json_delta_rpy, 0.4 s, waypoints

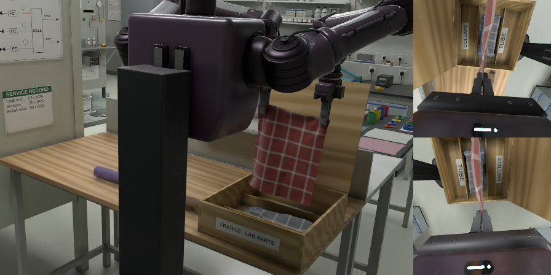R 479 -177 1235, 0 0 -100, 100 2 0, 2. L 474 29 1237, 0 1 -100, -100 -2 0, 2. Base. Camera -807 -627 1544, 79 54 -28, 58 -82 4

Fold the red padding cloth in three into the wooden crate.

{"right": {"position": {"x": 9.4, "y": -9.2, "z": -42.6}, "rotation": {"roll": 0.0, "pitch": -0.1, "yaw": -1.4}, "grip": 0.01}, "left": {"position": {"x": 3.8, "y": -7.9, "z": -43.1}, "rotation": {"roll": -0.5, "pitch": -0.2, "yaw": -1.4}, "grip": 0.00}, "base": {"forward": 0.0, "left": -0.2, "turn_left": 0.0}}
